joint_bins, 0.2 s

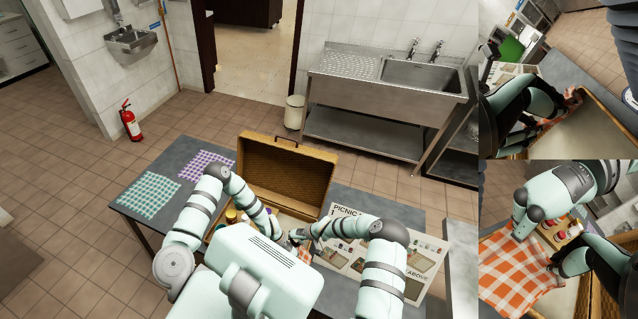R joints 104 25 -133 87 20 20 64, 434 0 930, 0 0 -100, -1 100 0, 0, tips 15 31 105, 19 42 106, 6 39 105. L joints 100 33 -125 108 56 -3 34, 355 0 932, 0 0 -100, -1 100 0, 0, tips 12 -29 105, 18 -41 105, 4 -41 106. Torso joints 350. Base. Camera -110 -70 1944, 62 36 -70, 46 -89 -5

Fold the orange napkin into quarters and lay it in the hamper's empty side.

125 119 129 120 129 127 131 0 128 128 128 128 128 128 128 128 128 122 133 126 128 123 129 124 1 128 128 128 128 128 128 128 128 128 128 128 128 128
